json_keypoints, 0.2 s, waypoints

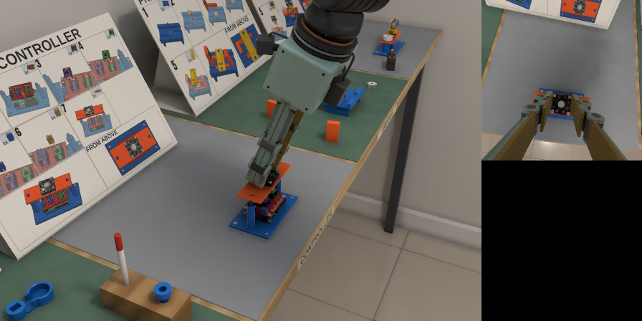R 980 -315 101, 35 0 -94, 0 -100 0, 38. Camera 661 365 587, 40 -74 -54, -88 -47 -1
{"arm": {"points": [938.9, -314.6, 213.5, 980.4, -285.4, 100.9, 980.5, -343.9, 101.0]}}

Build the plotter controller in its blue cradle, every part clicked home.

{"arm": {"points": [939.2, -313.9, 213.4, 980.6, -304.3, 100.7, 980.6, -324.3, 100.8]}}
